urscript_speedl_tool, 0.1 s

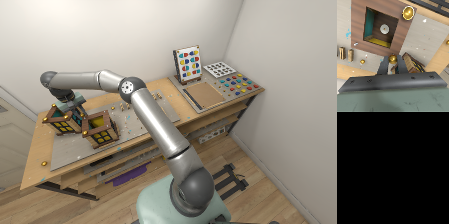R -480 536 439, 0 100 0, -67 0 -75, 23. Base. Camera 727, 0 76 65, 100 0 0

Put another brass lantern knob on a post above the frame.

speedl(in_tool([-0.002, 0.012, 0.051, 0.00, 0.00, 0.00]), a=5)
rq_move(216)
set_base([0.000, 0.000, 0.00])
